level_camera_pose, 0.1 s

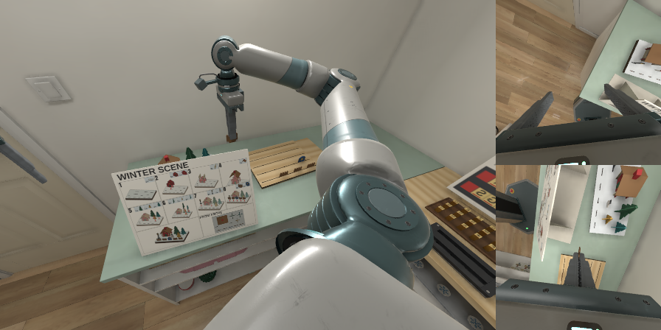R -57 357 526, 1 100 -2, -41 2 91, 3. L -570 321 227, 0 100 -1, 61 1 79, 128. Base. Head -47 44. Camera 630, 0 70 72, 100 0 0
R486589382501600498459502591003 L358580307500600499561501579128 B500500500 E500500

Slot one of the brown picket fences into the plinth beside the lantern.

R469586380501600498459502591000 E501500
